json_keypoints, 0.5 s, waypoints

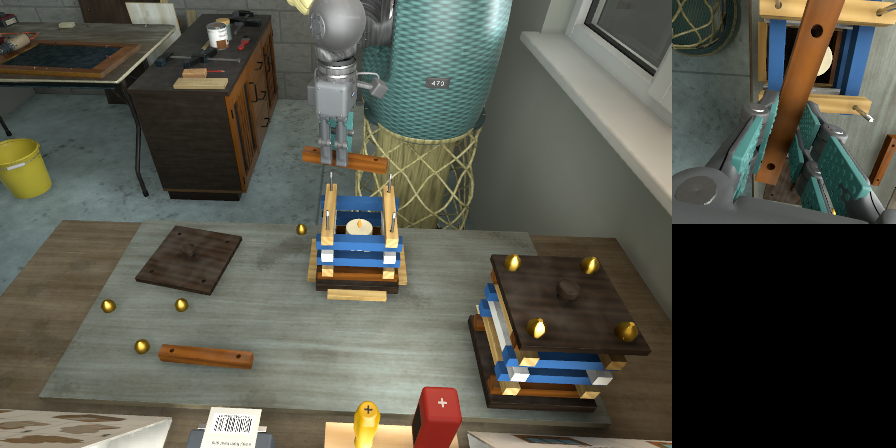R 590 -222 1094, 0 0 -100, 99 -17 0, 21. Base. Camera 1260 -151 1514, -74 -8 -67, -11 99 0
{"arm": {"points": [589.7, -221.7, 1214.2, 569.5, -218.2, 1094.2, 610.1, -225.0, 1094.2]}, "base": [0.0, 0.0, 0.000]}

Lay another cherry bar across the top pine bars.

{"arm": {"points": [557.0, -191.4, 1191.2, 546.7, -191.8, 1071.2, 567.0, -190.7, 1071.2]}, "base": [0.2, 0.0, 0.000]}
